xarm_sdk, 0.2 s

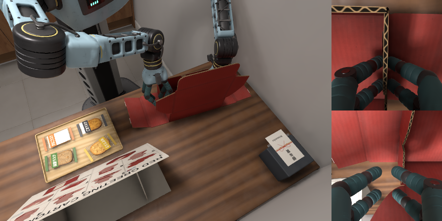R 447 -93 113, 32 -19 -93, 51 86 -1, 12, tips 18 -14 131, 19 14 131, -19 16 131, -19 -16 130. L 559 145 25, 7 -5 -100, 51 86 0, 0, tips 18 5 129, 19 -9 132, -19 -8 131, -19 6 130. Base. Camera 731 -417 774, -30 40 -87, 77 64 3
right.set_servo_cartesian([447.4, -92.6, 113.2, -179.6, 21.9, 149.6])
right.set_gripper_position(90)
right.move_thumb(18.4, -13.9, 130.7)
right.move_index(18.6, 14.1, 130.8)
right.move_middle(-18.6, 15.8, 130.6)
right.move_ring(-18.6, -15.7, 130.3)
left.set_servo_cartesian([558.9, 145.2, 24.7, -179.9, 5.0, 149.5])
left.set_gripper_position(0)
left.move_thumb(17.9, 5.4, 129.4)
left.move_index(18.6, -8.7, 132.1)
left.move_middle(-18.6, -8.1, 130.8)
left.move_ring(-18.6, 6.3, 129.9)
base.move(0.0, 0.0, 0.0)

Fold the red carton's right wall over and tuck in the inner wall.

right.set_servo_cartesian([405.2, -126.8, 118.1, -180.8, 2.0, 139.4])
right.set_gripper_position(91)
right.move_thumb(18.3, -13.5, 130.3)
right.move_index(18.6, 13.8, 131.3)
right.move_middle(-18.6, 15.6, 130.7)
right.move_ring(-18.6, -15.6, 130.5)
left.set_servo_cartesian([558.4, 145.0, 21.8, -179.9, 5.0, 149.5])
left.move_thumb(17.9, -2.8, 126.0)
left.move_index(18.6, 1.6, 127.9)
left.move_middle(-18.6, 0.7, 127.0)
left.move_ring(-18.6, -4.3, 125.0)
base.move(0.0, 0.1, 0.0)
